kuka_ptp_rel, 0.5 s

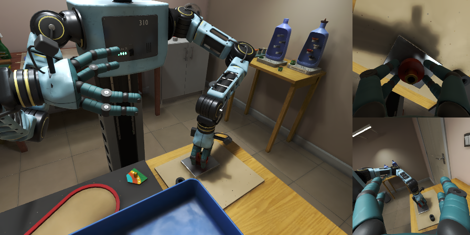R joints 19 27 15 113 113 -90 68, 431 -173 1221, 12 99 -7, 92 -13 -37, 112, tips 19 -66 131, 19 66 131, -19 66 131, -19 -66 131. L joints 67 35 -96 102 67 -76 -168, 414 105 847, 0 0 -100, 52 -85 0, 48, tips 19 32 131, 19 -32 131, -19 -32 131, -19 32 131. Torso joints 764. Base. Camera 786 -304 1381, -66 50 -55, 58 81 5

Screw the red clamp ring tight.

L: PTP_REL {A1 -4.75, A2 0.26, A3 5.46, A4 0.27, A5 -3.21, A6 -3.24, A7 43.41}
